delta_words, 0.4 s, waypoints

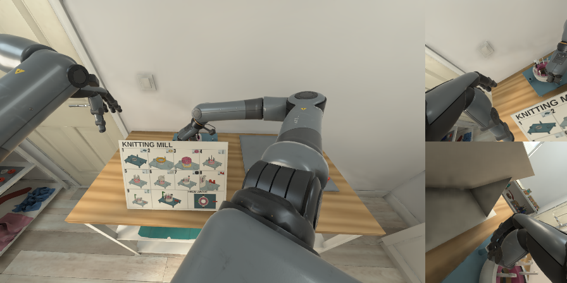R -126 506 518, -5 99 14, -95 0 -33, 18, tips 17 28 123, 25 61 124, 6 64 125, -14 43 57. L -347 260 406, -1 100 0, 15 0 -99, 96, tips 17 13 122, 29 -106 123, 6 -107 125, -18 -107 121. Base. Head -58 42. Camera 1425, 0 67 74, 100 0 0

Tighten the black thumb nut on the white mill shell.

R left 1 up 1 away 1 ccw 6 open 9t499494500i500505500m500505500r500500500 L away 1 B500500500
